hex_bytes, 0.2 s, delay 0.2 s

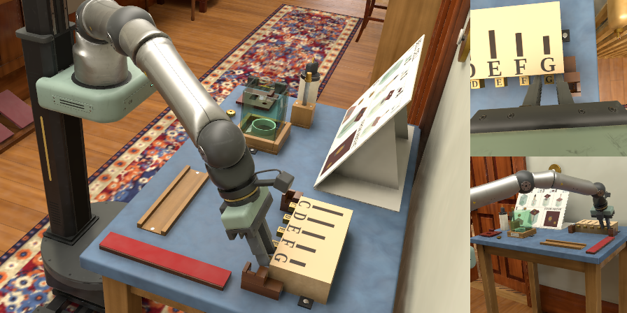R 101 643 684, 41 90 -15, -35 0 -94, 22. Camera 1493, 4 54 84, 100 -7 0

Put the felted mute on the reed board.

5F08A46EC800761805737
